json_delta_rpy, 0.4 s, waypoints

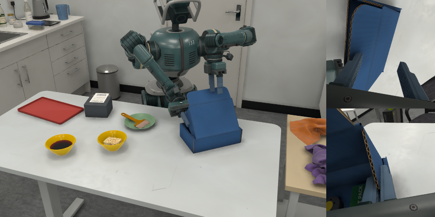R 571 -103 105, 94 6 -33, 6 -100 -2, 3. L 555 22 240, 24 0 -97, 97 7 24, 60. Base. Camera 1720 -516 811, -86 22 -46, 26 97 -2

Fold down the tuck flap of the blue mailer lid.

{"right": {"position": {"x": 1.2, "y": -1.4, "z": -1.9}, "rotation": {"roll": 0.2, "pitch": 1.3, "yaw": -0.2}, "grip": 0.00}, "left": {"position": {"x": -17.9, "y": -1.1, "z": -34.8}, "rotation": {"roll": -0.1, "pitch": 3.0, "yaw": -0.3}, "grip": 0.55}}
